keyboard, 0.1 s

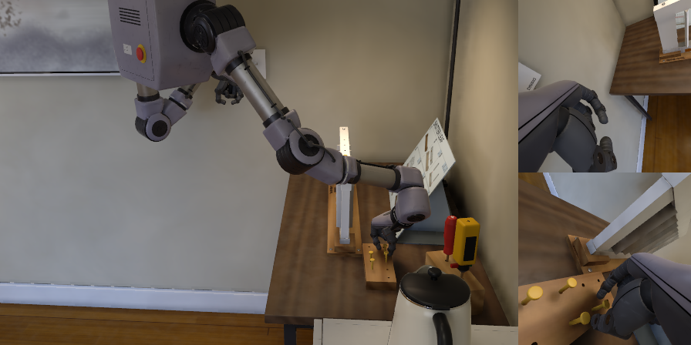R 323 809 1416, 12 98 17, -48 -9 87, 11, tips 15 28 125, 22 65 126, 5 43 74, -11 40 66, -27 37 59. L -130 547 2007, -13 99 -3, -80 -12 -58, 9, tips 15 -29 108, 22 -63 109, 5 -43 74, -11 -40 66, -27 -37 60. Base. Camera 853, -1 37 93, 100 3 0

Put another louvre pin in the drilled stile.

R> x1 thumb 0 1 0 index 0 -2 0
